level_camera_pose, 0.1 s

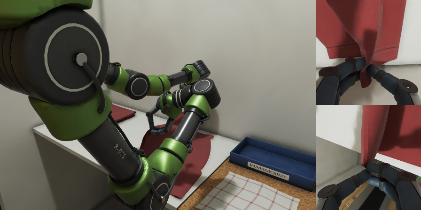R -20 380 796, -49 84 22, 77 54 -34, 0, tips 0 -5 141, 12 7 144, -12 5 144. L 148 461 1169, 6 99 10, -69 -3 72, 0, tips 0 5 142, 12 -9 145, -12 -10 146. Base. Camera 588, 0 34 94, 100 1 0
R495595449451584522577554466000t500500500i500500500m500500500 L537615542506599510431497572000t500500500i500500500m500500500 B500500500

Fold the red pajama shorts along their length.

R496595449451584523577554466000t500521486i500480490m500483490 L538615542506599510431497572000t500492496i500508496m500509496
